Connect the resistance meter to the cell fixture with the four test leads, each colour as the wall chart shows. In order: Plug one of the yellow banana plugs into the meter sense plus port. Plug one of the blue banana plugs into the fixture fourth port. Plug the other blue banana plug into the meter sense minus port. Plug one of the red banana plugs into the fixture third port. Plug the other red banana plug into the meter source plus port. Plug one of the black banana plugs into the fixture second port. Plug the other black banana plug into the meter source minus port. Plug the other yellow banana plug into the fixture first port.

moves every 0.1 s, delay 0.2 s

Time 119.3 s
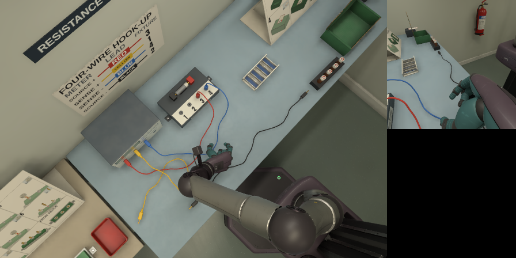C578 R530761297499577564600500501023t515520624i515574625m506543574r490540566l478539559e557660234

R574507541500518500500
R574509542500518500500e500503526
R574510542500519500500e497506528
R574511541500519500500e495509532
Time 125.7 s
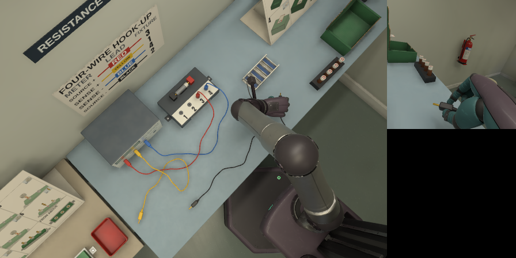C578 R583768341535586537592462500002t516534624i516558626m507545563r490542556l478542551e562664270

R450485484482470490500m500500501l500500501
R449486484482471490500
R448487483483471489500
R448488483483471488500
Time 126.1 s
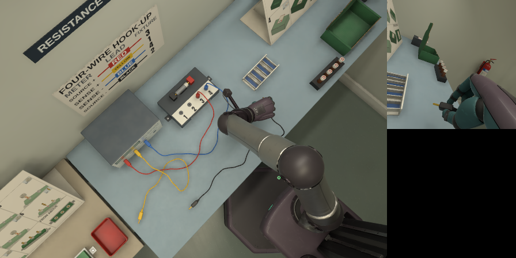C578 R567763335535589531581455538002t516534625i516558626m507545563r490543556l478542551e564661263

R447489483485470486500
R448490482487470484500
R447490482489470482500
R447490482491470482500
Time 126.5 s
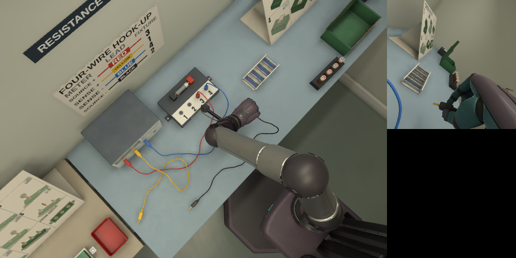C578 R550759329538589526556455570002t516534625i516558625m507545564r490543556l478542552e564659259

R447491482492470481500e488504487
R448491483492470481500e488504488
R449492485492470480500
R450492490492470481500
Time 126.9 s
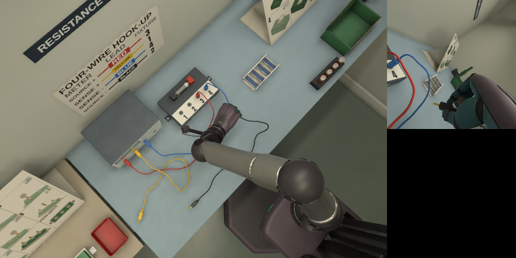C578 R532756323547582532520455587002t516534625i516558625m507545564r490543556l478542552e560661256

R453495499493470481500
R456497509493470481500t500509497i501491497l501500500
R459500520493470481500t501511497i502489497m500500499
R461502529492470481500t501513496i502488496
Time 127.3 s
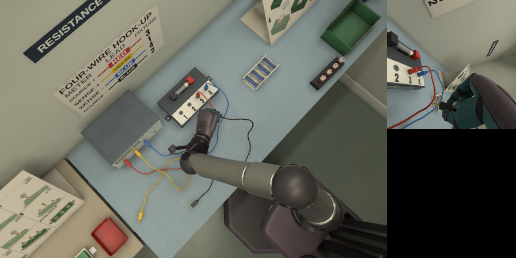C578 R516753320552574542480463591002t517534625i516558625m507545564r490543556l478542552e557662255

R464504534493471481500t501514496i503486495l500500499
R467506535493472482500t501516495i503484494
R473510531494475484500t501517494i503483493
R479515526494478487500
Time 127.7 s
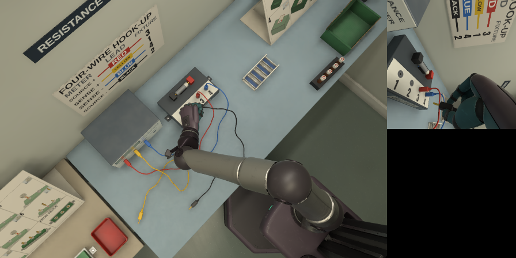C578 R503754329553566554445479581002t517534624i517558626m507545563r490543556l478542551e555665259

R486521518495482490500r500501499
R492527511496486492500
R497529505497490494500
R500529502498492496500t501514495i501485494
